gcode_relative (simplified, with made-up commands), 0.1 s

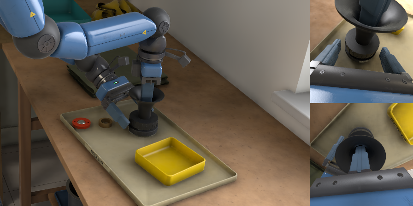R 535 -118 98, 0 0 -100, -32 -95 0, 0. L 524 -94 39, 39 -80 -45, -90 -44 0, 94. Base. Camera -31 -1185 736, 43 77 -47, 90 -43 11

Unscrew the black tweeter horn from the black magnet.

T1 G91 G1 X-0.2 Y0.2 Z1.2 A0.0 B0.0 C-4.2 S0.0
T2 G91 G1 X3.0 Y-5.7 Z-2.8
